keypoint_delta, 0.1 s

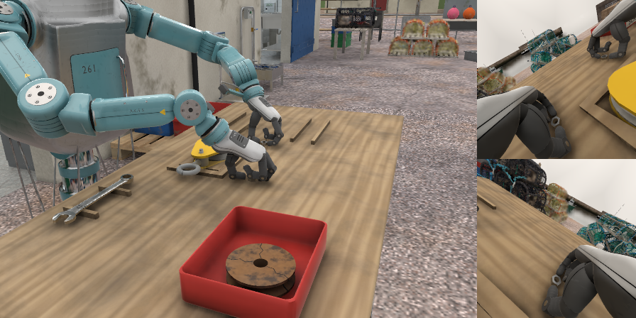R 24 387 834, 10 97 24, 95 -3 -30, 14, tips 17 26 106, 17 67 108, 6 43 74. L 62 387 1066, -12 97 -23, -82 3 57, 14, tips 17 -26 106, 17 -67 107, 6 -44 75. Base. Camera 1243, -1 37 93, 100 2 0

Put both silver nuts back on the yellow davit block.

R500503500506499498495500501t500504501i501495500m500500501 L500503500504499497496499502t501497501i500505500m500500500
